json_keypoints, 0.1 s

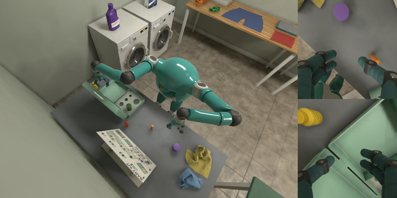R 436 -500 929, 5 6 -100, -77 64 0, 49, tips 0 -33 145, 12 33 147, -12 32 146. L 418 227 1020, 0 0 -100, 71 -71 0, 41, tips 0 29 145, 12 -28 146, -12 -28 146. Base. Camera 821 242 1967, -43 -27 -86, -59 80 5
{"right": {"points": [429.6, -507.4, 1048.3, 462.4, -521.5, 928.7, 409.6, -477.9, 928.7], "thumb": [0.0, -33.2, 145.3], "index": [11.5, 32.8, 146.6], "middle": [-11.5, 32.0, 146.4]}, "left": {"points": [417.9, 226.4, 1140.0, 439.5, 205.2, 1019.9, 396.6, 248.2, 1020.0], "thumb": [0.0, 29.4, 145.4], "index": [11.5, -28.4, 146.5], "middle": [-11.5, -28.4, 146.5]}, "base": [0.0, 0.0, 0.000]}

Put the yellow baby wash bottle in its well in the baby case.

{"right": {"points": [439.6, -563.2, 1048.9, 468.7, -583.5, 929.3, 419.5, -535.7, 928.9], "thumb": [0.0, -33.3, 145.3], "index": [11.5, 33.5, 146.7], "middle": [-11.5, 31.6, 146.4]}, "left": {"points": [417.8, 226.5, 1140.2, 439.4, 205.4, 1020.1, 396.4, 248.5, 1020.2], "index": [11.5, -28.8, 146.5], "middle": [-11.5, -28.8, 146.5]}, "base": [0.0, -0.1, 0.000]}
